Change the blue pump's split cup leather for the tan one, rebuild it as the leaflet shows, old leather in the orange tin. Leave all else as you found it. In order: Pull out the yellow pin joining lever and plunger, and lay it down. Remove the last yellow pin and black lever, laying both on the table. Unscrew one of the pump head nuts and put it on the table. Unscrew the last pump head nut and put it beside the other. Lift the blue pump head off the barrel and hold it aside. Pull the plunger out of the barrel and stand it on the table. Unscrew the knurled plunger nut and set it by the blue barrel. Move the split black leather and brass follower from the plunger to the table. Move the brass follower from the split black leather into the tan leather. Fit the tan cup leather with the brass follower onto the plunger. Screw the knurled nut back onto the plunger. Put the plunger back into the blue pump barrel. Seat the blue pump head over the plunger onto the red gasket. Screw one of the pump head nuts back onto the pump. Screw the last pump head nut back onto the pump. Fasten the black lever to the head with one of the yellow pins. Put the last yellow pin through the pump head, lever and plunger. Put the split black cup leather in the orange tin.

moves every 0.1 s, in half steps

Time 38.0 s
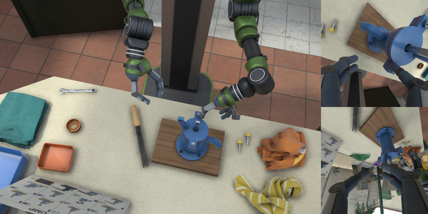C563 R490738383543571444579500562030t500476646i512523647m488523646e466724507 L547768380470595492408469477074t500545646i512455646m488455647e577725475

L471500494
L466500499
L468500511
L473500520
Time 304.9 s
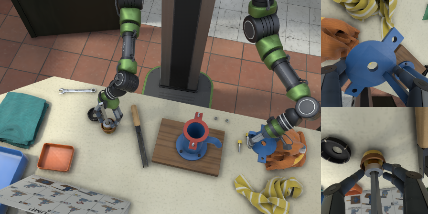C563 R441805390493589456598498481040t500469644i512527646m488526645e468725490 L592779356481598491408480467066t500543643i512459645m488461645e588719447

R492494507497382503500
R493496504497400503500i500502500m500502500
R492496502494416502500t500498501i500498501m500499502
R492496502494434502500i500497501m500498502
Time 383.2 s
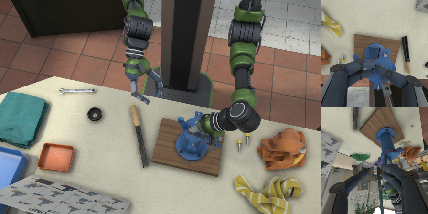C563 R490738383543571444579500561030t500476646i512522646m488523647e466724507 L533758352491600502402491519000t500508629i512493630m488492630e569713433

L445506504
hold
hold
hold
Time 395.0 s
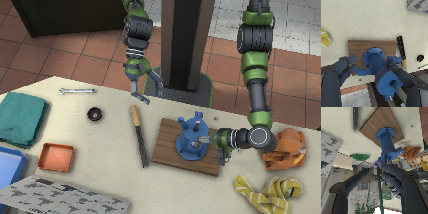C563 R490738383543571444579500561030t500476646i512522646m488523647e466724507 L541768346470595509409469526071t500543645i512454646m488455646e576706422

L486500494t500504500
L482500497t500505500
L480500497t500506500
L478500502t500508500
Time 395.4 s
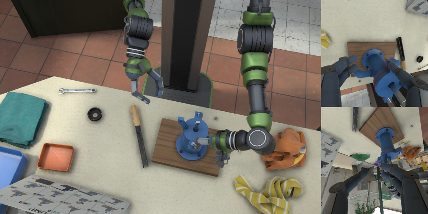C563 R490738383543571444579500561030t500476646i512522646m488523647e466724507 L540768344470595508409469526069t500541645i512454646m488455646e575705420

L477500507t500510500
L479500514
L483500520t500509500
L488500522
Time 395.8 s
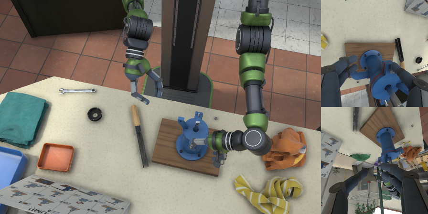C563 R490738383543571444579500561030t500476646i512522646m488523647e466724507 L537768344470595508408469525077t500548645i512454646m488455646e574705421

L494498523
L498498521t500501501
L503498518t500499501
L504500515t500496500
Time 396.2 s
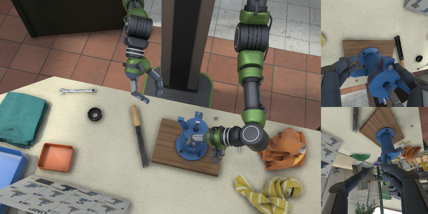C563 R490738384543571444579500561030t500476646i512522646m488523647e466724507 L536768348470595508408469526081t500552646i512454646m488455646e573708424

L506498513t500495500
L508500514t500495499
L512498513t500494500
L515498510t500494500
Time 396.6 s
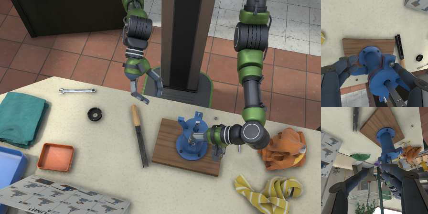C563 R489738383543571444579500561030t500476646i512522646m488523647e466724507 L537768349470595508409469526079t500550645i512454646m488455646e574709426

L518498505t500493500
L519500501
L517500495t500494500
L516500489
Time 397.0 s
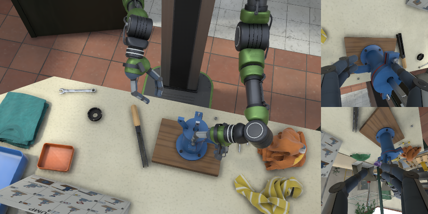C563 R490738383543571444579500561030t500476646i512522646m488523647e466724507 L539768350470595508409469526075t500547645i512454646m488455646e575709426

L513498486
L508498485
L505498482
L502498479
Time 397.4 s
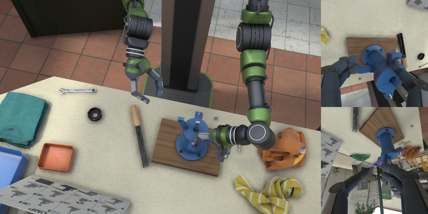C563 R490738384543571444579500561030t500476646i512522646m488523647e466724507 L541768349470595509409469527074t500545645i512454646m488455646e575708424

L497498476t500498501
L493498477
L489500484t500502501
L487500491
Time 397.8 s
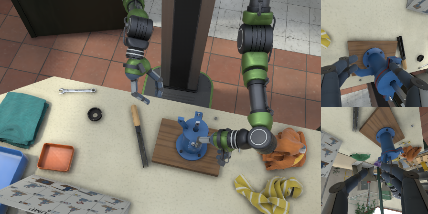C563 R490738383543571444579500561030t500476646i512522646m488523647e466724507 L541768345470595509409468526071t500543646i512454646m488455646e575706421

L484500496t500503500
L482500497t500504500
L482502501t500506500
L481502506t500507500
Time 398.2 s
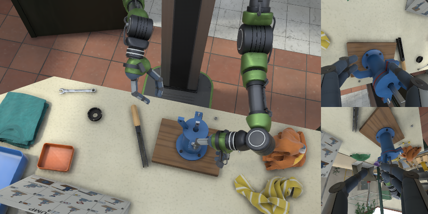C563 R490738383543571444579500561030t500476646i512522646m488523647e466724507 L539768344470595508409469526070t500541646i512454646m488455646e575705420

L481502512t500508500
L482500516t500508500
L485500521t500508500
L490500524
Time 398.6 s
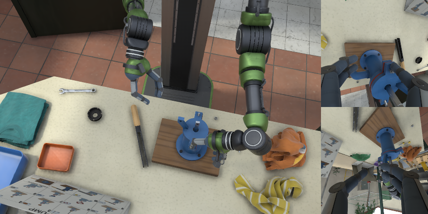C563 R490738383543571444579500561030t500476646i512522646m488523647e466724507 L536768344470595508408469525076t500548646i512454646m488455646e574706421

L495500524t500504499
L498500521
Lt500499500
Lt500497500
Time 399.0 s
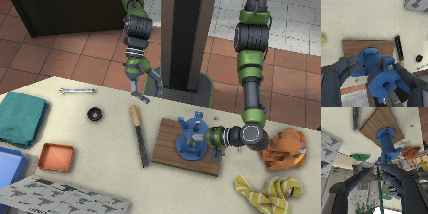C563 R490738384543571444579500561030t500476646i512522646m488523647e466724507 L536768348470595508408469526080t500552645i512454646m488455646e573708424

L501498502t500496500
Lt500495500
hold
Lt500495500
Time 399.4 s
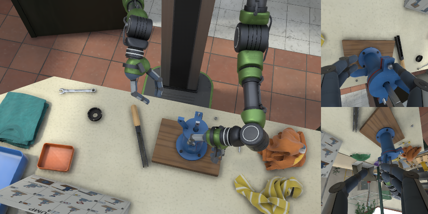C563 R490738383543571444579500561030t500476646i512522646m488523647e466724507 L536768348470595508409469526078t500550645i512454646m488455646e573708424

Lt500494500
L504498507
L507498510t500494501
L512498513t500494501
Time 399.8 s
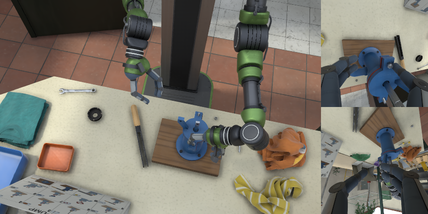C563 R489738383543571444579500561030t500476646i512522646m488523647e466724507 L536768348470595508409469526077t500549645i512454646m488455646e574708425

L514500513t500493501
L516500512
L519500507
L520500503t500492500
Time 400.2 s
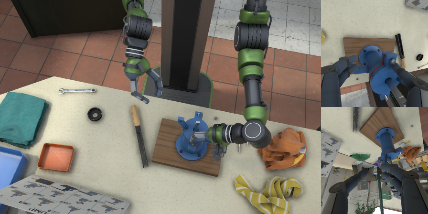C563 R489738384543571444579500561030t500476646i512522646m488523647e466724507 L538768350470595508409469526076t500548646i512454646m488455646e574709426

L518500497
L517500493
L513500488
L511500486
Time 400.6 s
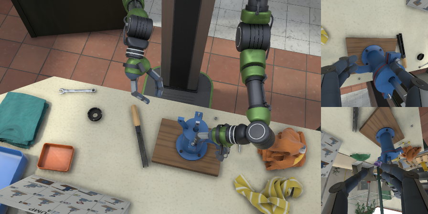C563 R490738383543571444579500561030t500476646i512522646m488523647e466724507 L541768349470595509409469526072t500544646i512454646m488455646e575709426

L506500486t500498499
L503500482
L499500484t500501500
L496500485
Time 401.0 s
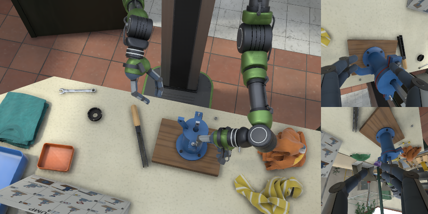C563 R490738383543571444579500561030t500476646i512522646m488523647e466724507 L541768346470595508409469526071t500543645i512454646m488455646e576707423

L492500488t500502500
L491500490t500503500
L488500493
L484500494t500504500
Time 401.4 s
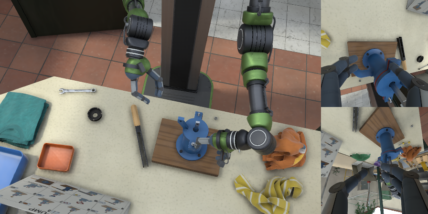C563 R490738383543571444579500561030t500476646i512522646m488523647e466724507 L540768345470595508409469526071t500543645i512454646m488455646e575705421

L483500499t500505501
L480500502t500506501
L479500508t500507501
L481500514t500507500
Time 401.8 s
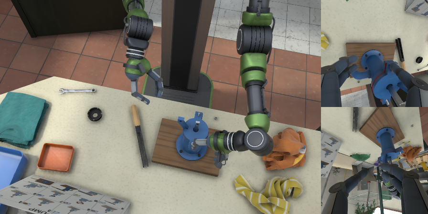C563 R490738383543571444579500561030t500476646i512522646m488523647e466724507 L538768344470595508409469526073t500544646i512454646m488455646e574705420

L485500519t500507500
L488500522
L492500523
L498498521
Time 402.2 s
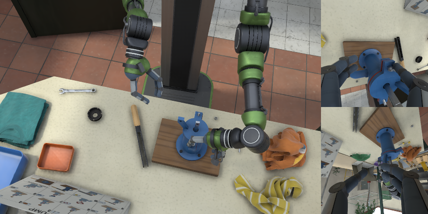C563 R489738383543571444579500561030t500476646i512522646m488523647e466724507 L536768346470595508408469526080t500552646i512454646m488455646e573706422

L501498518t500499500
L504498515t500497499
L506498515
L508500514t500496500
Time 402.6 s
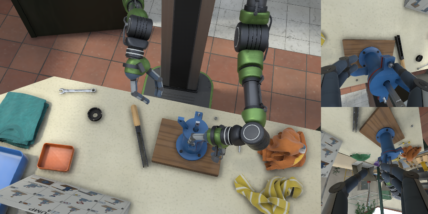C563 R490738383543571444579500561030t500476646i512522646m488523647e466724507 L536768348470595508409469526079t500551645i512454646m488455646e574708425

L512500513t500496500
L514500511t500495500
L516500506t500494500
L517500501
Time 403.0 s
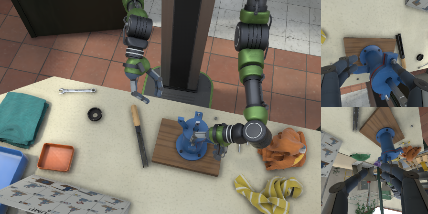C563 R490738383543571444579500561030t500476646i512522646m488523647e466724507 L538768350470595508409469526077t500549645i512454646m488455646e574709427

L515498496t500495501
L514498492t500494501
L513498488
L511500486
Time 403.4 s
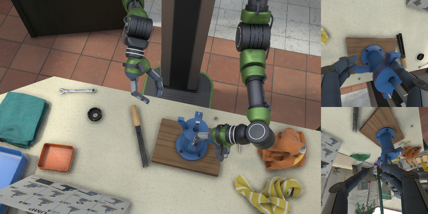C563 R490738383543571444579500561030t500476646i512522646m488523647e466724507 L541768349470595509409469527074t500546646i512454646m488455646e575709426

L506500484t500495500
L501500481
L498498478
L495498474t500497500
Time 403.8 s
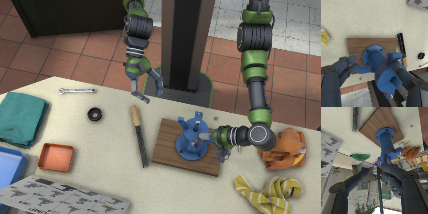C563 R490738384543571444579501561030t500476646i512522646m488523647e466724507 L541768349470595510409468528074t500546646i512454646m488455646e576707423

L498500501500498500500t500497500
L499500502500498500500
Lt500498500
Lt500499500
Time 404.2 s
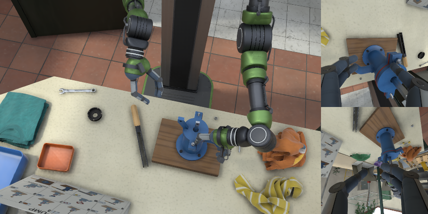C563 R490738383543571444579500561030t500476646i512522646m488523647e466724507 L541768349470595510410468529073t500545645i512454646m488455646e576707423

hold
Lt500500501
hold
hold
Lt500501499
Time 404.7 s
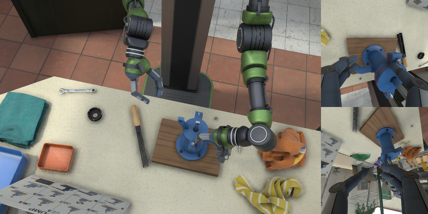C563 R490738383543571444579500561030t500476646i512522646m488523647e466724507 L541768349470595510409468528074t500545646i512454646m488455646e576707424

Lt500501499
hold
L498500499t500501500
L496498495499498498500t500502500
L497498490498496499500
L496498485
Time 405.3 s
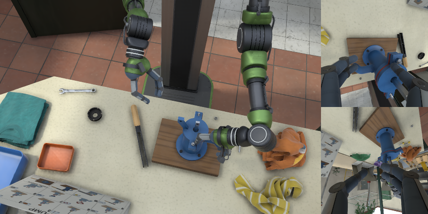C563 R490738383543571444579500561030t500476646i512522646m488523647e466724507 L541768349470595510409468528074t500546645i512454646m488455646e576707423

L494498481498494499500
L491498478
L488498474
L498500499500500500500
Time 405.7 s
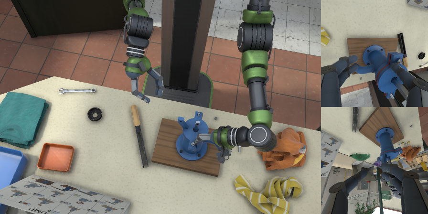C563 R490738384543571444579501561030t500476646i512522646m488523647e466724507 L542768348470595510409469528075t500546645i512454646m488455646e575706422

hold
Lt500502501
hold
hold
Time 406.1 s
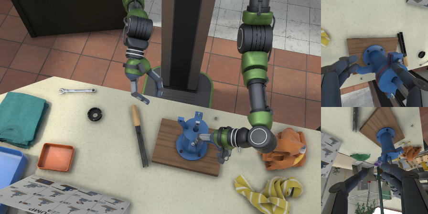C563 R490738383543571444579500561030t500476646i512522646m488523647e466724507 L542768348470595511410468530075t500547646i512454646m488455646e576706422

hold
L495500497499494498500
L494500493499492498500
L493498490498490499500t500501500
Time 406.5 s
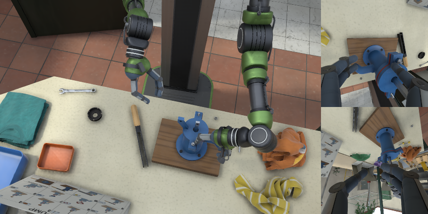C563 R490738383543571444579500561030t500476646i512522646m488523647e466724507 L542768348470595510410468529075t500547646i512454646m488455646e576707423

L491496484497488497500
L490496480
L486496475
L498500499500500500500
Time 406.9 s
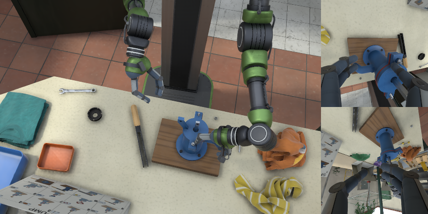C563 R490738384543571444579501561030t500476646i512522646m488523647e466724507 L542768349470595510409469527075t500546646i512454646m488455646e575707423

hold
Lt500502499
Lt500502499
hold
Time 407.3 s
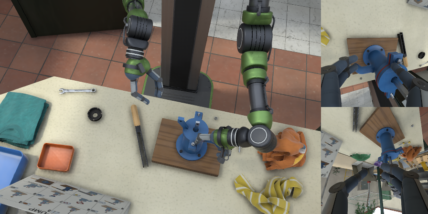C563 R490738383543571444579500561030t500476646i512522646m488523647e466724507 L542768348470595511410468529075t500547645i512454646m488455646e576707423

hold
hold
L496498495499496498500
L495496489499494498500
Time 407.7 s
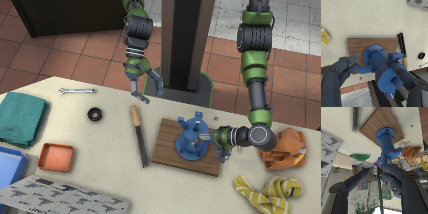C563 R490738383543571444579500561030t500476646i512522646m488523647e466724507 L542768349470595510409469528075t500547645i512454646m488455646e576707423

L494496485498492499500
L493494481t500501501
L491494476
L490494472
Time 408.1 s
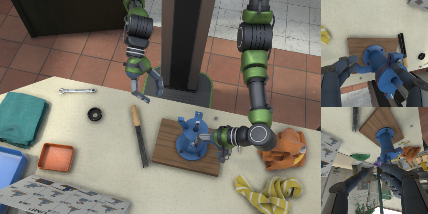C563 R490738384543571444579501561030t500476646i512522646m488523647e466724507 L542768349471595510409469527075t500547646i512454646m488455646e576707423

L498502499500500500500
R497502497
Lt500502500
hold
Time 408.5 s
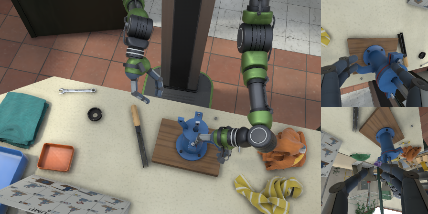C563 R490738383543571444579500561030t500476646i512522646m488523647e466724507 L542768348470595510410469529075t500547646i512454646m488455646e576706422

hold
hold
hold
hold
